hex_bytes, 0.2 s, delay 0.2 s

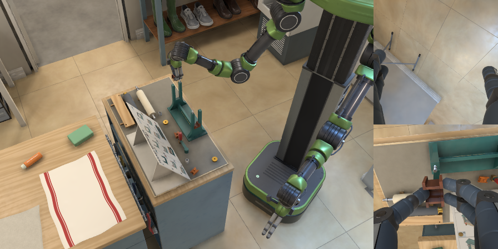R -88 1433 1454, 0 100 0, 46 0 -89, 17, tips 0 -18 145, 12 17 147, -12 17 146. L 351 1591 668, -31 88 -37, 57 48 67, 126, tips 0 75 145, 12 -74 147, -12 -74 147. Base. Camera 2571, -2 79 62, 100 2 0

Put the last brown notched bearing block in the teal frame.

7FD80C8F783982880FFA38007F28018008008008008127F9800800800800800800000800800800800800800800800800800800800
